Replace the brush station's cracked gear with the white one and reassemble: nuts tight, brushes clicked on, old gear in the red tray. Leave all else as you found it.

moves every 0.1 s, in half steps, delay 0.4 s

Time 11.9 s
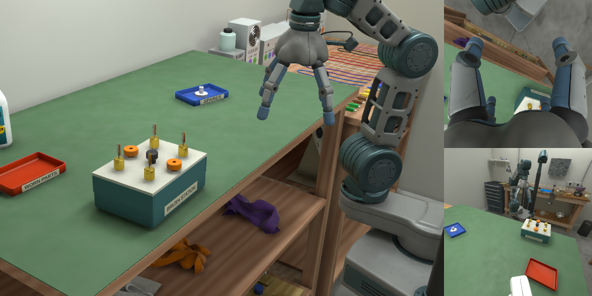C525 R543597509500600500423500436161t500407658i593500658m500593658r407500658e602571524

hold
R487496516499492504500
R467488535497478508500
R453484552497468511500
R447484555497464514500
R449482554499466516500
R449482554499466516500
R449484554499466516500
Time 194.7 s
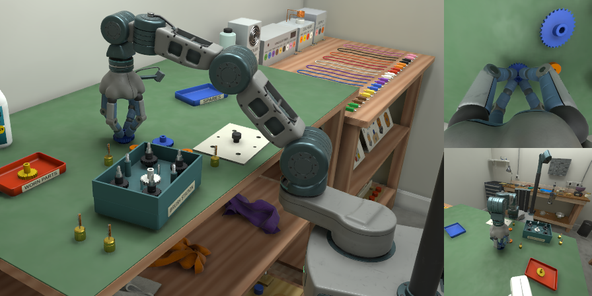C525 R443639559500600500462500408011t500485657i516500657m500515657r485500657e511590539

R519428442501500504500
R523440418499500496500
R523450404497500492500
R527452403
R530454403499500496500
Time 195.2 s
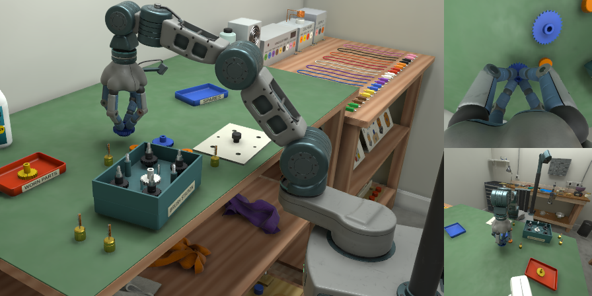C525 R445631554496600502462500408011t500485657i516500657m500515657r485500657e514587537

R530456403
R527458400
R527460400
R529468401
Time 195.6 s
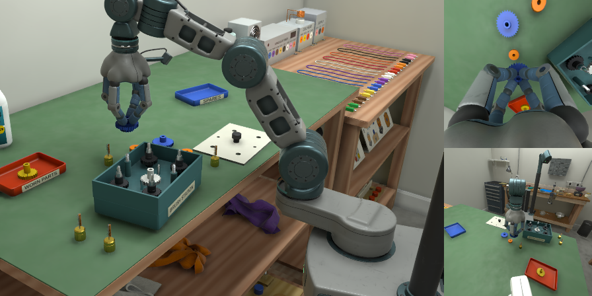C525 R450620534499600500462500408011t500485657i516500657m500515657r485500657e517582528

R527476403e514492463
R530488400e519492465
R530500400
R527512403
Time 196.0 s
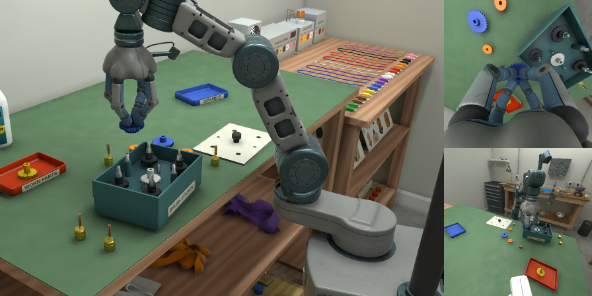C525 R456611513500600500462500408011t500485657i516500657m500515657r485500657e520578518

R523522415
R516538445
R509548472
R503534492
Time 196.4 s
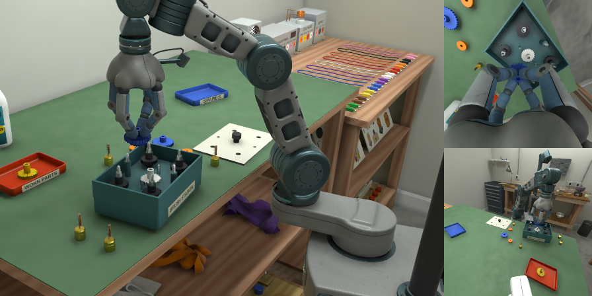C525 R463609491500600500462500408011t500485657i516500657m500515657r485500657e525576509

R500512500
hold
hold
R501500501
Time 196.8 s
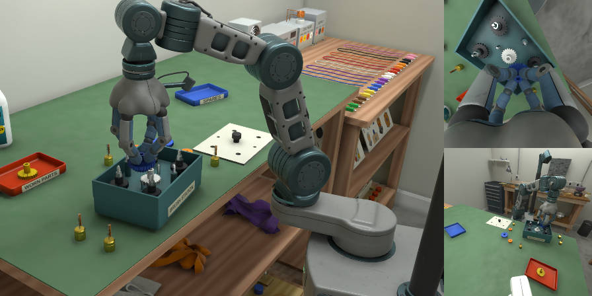C525 R466617481501600500462501408011t500485657i516500657m500515657r485500657e529574506

Rm500484491r513500493
hold
hold
hold
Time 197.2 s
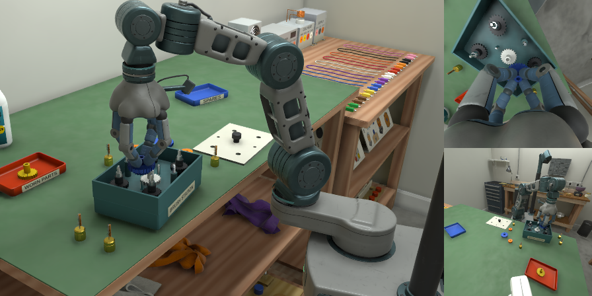C525 R466618481500600500462500408011t500485657i516500657m500515657r485500657e529574507

R500510500499500501500
R500522500
R500530500
R500530500
R500520500
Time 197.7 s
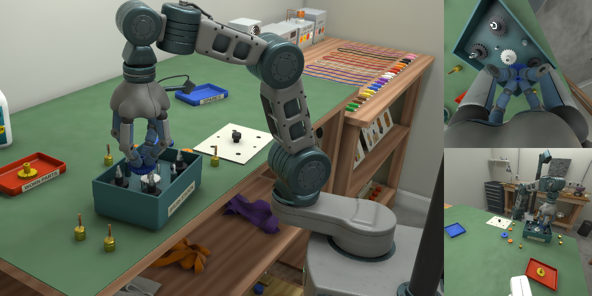C525 R466618481500600500462500408011t500485657i516500657m500515657r485500657e529574507

hold
hold
hold
R500508500
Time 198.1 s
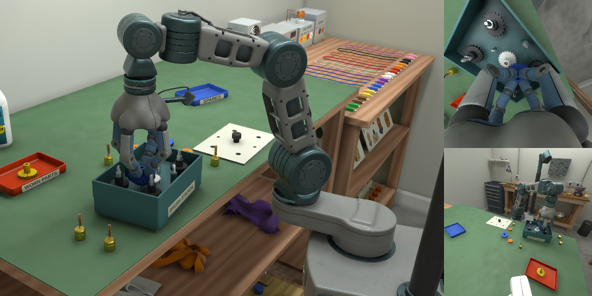C525 R466624481500600499462499408011t500485657i516500657m500515657r485500657e531574508

R500516500
R500518500
R500516500
hold
R501502501
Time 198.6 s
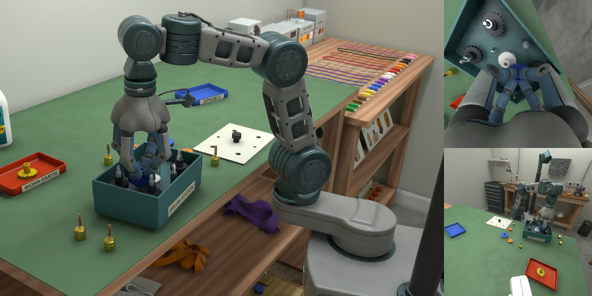C525 R466625481500600499462499408011t500485657i516500657m500515657r485500657e531574508

hold
hold
R500500500t500506497i489500494m501488493r510500495
R500498500t500502499i496500498m500496498r503500498
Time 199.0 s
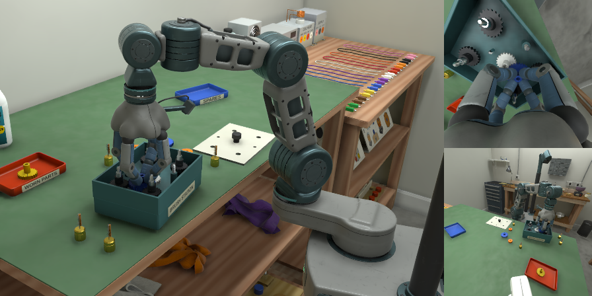C525 R466628481500600500462499408011t500485657i516500657m500515657r485500657e531574509

Rt500499500i501500500m500501500r499500500
Rt500497500i503500500m500503500r497500500
R500496500
R500494500
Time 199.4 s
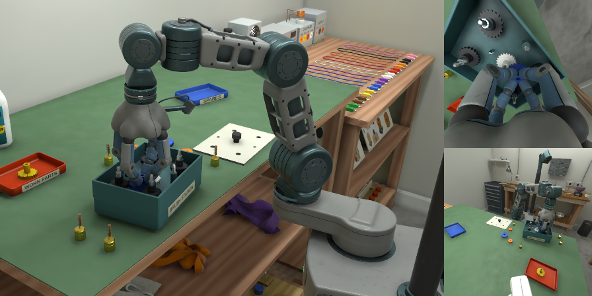C525 R466628481500600499462499408012t500485657i516500657m500515657r485500657e531574509

R500494500t500499500m500502500r499500500
Rt500499500i501500500r498500500
Rt500499500
hold
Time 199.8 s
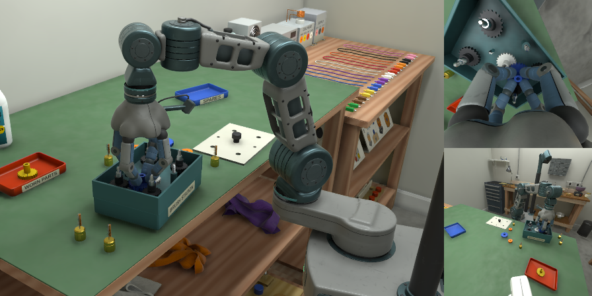C525 R466628481500600499462499408017t500482657i518500657m500518657r482500657e531574509

R501494501t500497500i502500500m500502500r498500500
R500460506
R500426514
R501430533
